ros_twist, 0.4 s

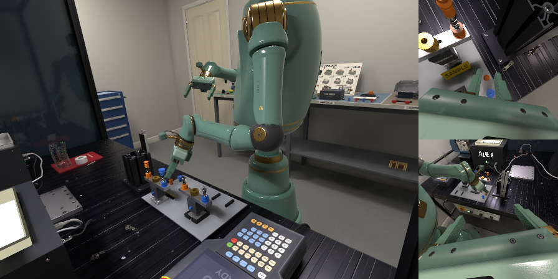R 321 -109 295, 23 82 -53, 97 -19 13, 110. L 393 224 59, 51 12 -85, 22 -98 -1, 27. Base. Camera 109 954 450, 15 -93 -33, -99 -13 -8

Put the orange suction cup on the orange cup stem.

right_twist: {linear: {x: 0.000, y: 0.000, z: 0.000}, angular: {x: 0.00, y: 0.00, z: 0.00}}
right_gripper: {position: 0.110}
left_twist: {linear: {x: -0.005, y: 0.000, z: -0.035}, angular: {x: 0.00, y: 0.00, z: 0.00}}
left_gripper: {position: 0.027}
cmd_vel: {linear: {x: 0.000, y: 0.000}, angular: {z: 0.000}}
